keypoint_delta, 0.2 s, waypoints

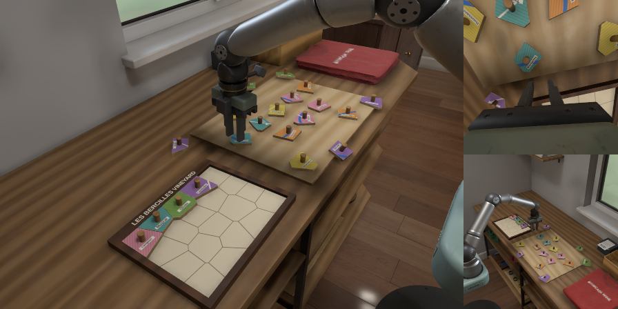R -13 486 744, -1 100 -1, 71 0 -71, 29. Camera 555, -3 60 80, 100 4 0

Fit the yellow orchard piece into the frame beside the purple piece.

R530500548501500502501500502
